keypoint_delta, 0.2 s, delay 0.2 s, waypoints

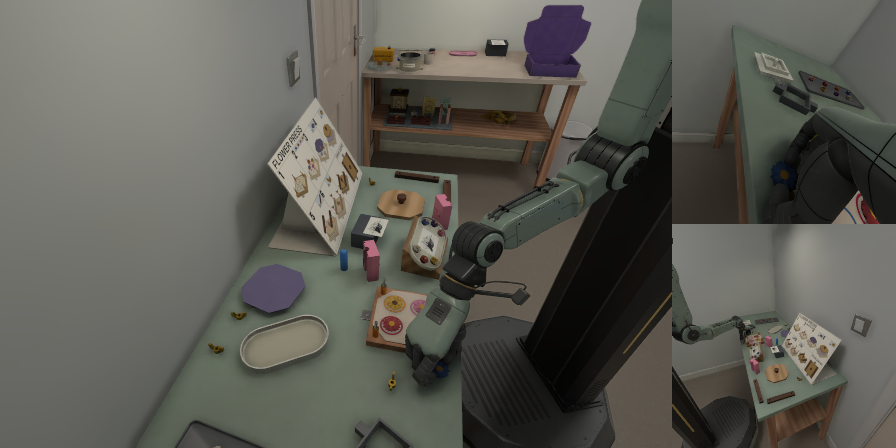R 172 680 384, 7 99 -10, -77 -1 -64, 19, tips 22 28 128, 23 80 130, 8 52 87, -14 48 77. Base. Camera 677, -2 62 78, 100 4 0

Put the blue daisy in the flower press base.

R500501500496500497503500503t500501500i500499499m500500497r500500497
